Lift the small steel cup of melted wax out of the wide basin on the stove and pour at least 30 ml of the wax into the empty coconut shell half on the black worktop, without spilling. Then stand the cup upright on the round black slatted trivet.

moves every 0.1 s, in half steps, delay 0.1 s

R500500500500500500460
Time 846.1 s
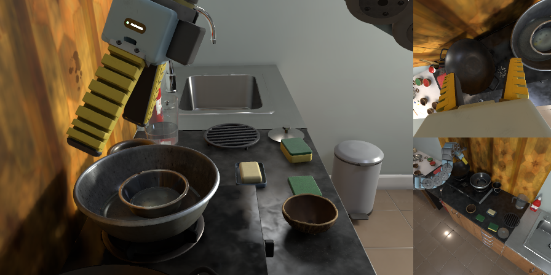C526 R474541334458590487516521596092e549507362

R503506508502498500460
R506516521504494500460
R512530537506486501460
R519540552510480499471
R522546563514474499500
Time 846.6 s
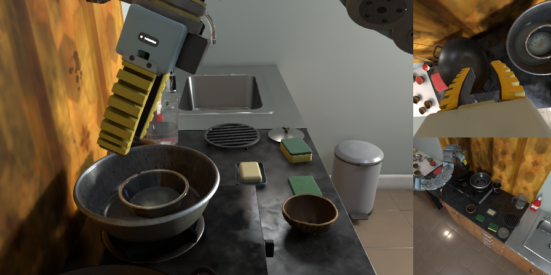C526 R477547342460591488506516599028e552511368

R520544562516470502500
R518544560516470502500
R518544556516470502500
R518540554516470502500
R518540554516470500500
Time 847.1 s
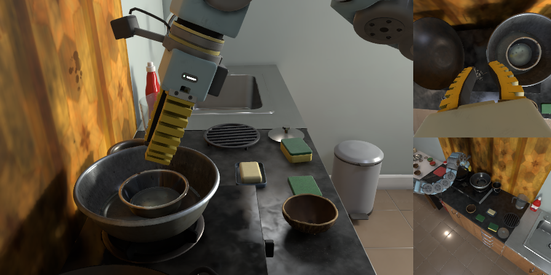C526 R482559358461592491477500597028e560517379

R516540554516472500500
R518542556516472502500
R518544556516470502500
R518546558516470502500
R511552549516472502500
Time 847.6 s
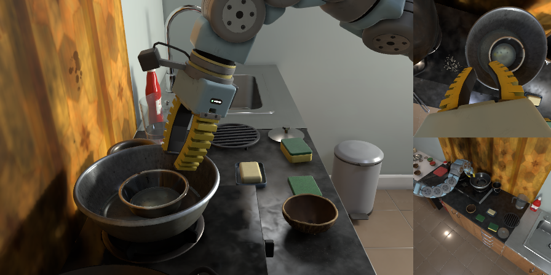C526 R487572374463593494450486586028e566523386

R504562541516474502500
R493560525510482501500
R491548511504492500500
R492530503
hold
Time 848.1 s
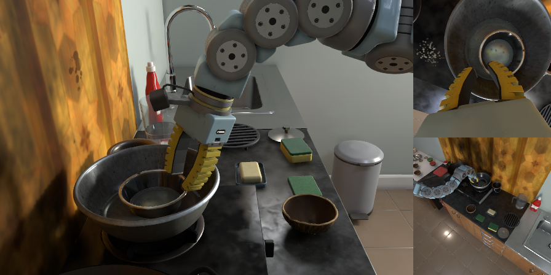C526 R486586381464593495438480576028e566530385

hold
hold
R498504500502500500500
R492518499504500502500
R486532499506502503500
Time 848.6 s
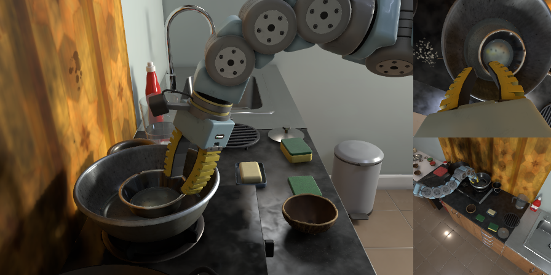C526 R485587381463593497439478576028e566531384

R484542498504502502500
R482544498504500502500
R486540501
R488530499
R494518499
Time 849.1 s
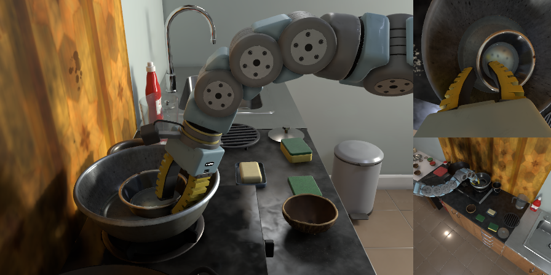C526 R481598381462593499439476576028e563536377

hold
hold
hold
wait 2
R500500500500500500472
hold
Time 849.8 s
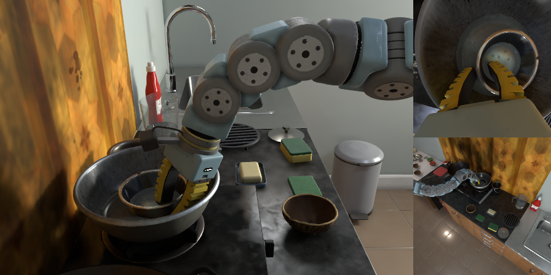C526 R481599380462592500439475576028e562536377

hold
hold
hold
hold
hold
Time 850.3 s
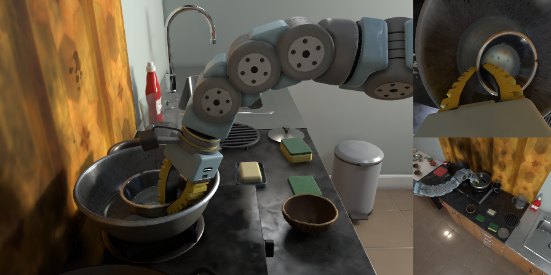C526 R480599380462592500439475575002e563536377

hold
hold
R500488502500500502500
R500472502502500504500
R500458502507500509500
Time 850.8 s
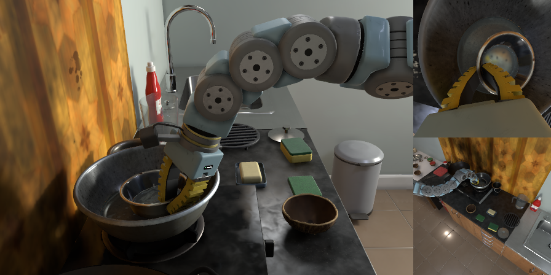C526 R480596380460592501440473575001e564535378

R498446504513500511500
R500438502516500516500
R498434500516500516500e525494511
R500446500511500511500
R498460502505500507500
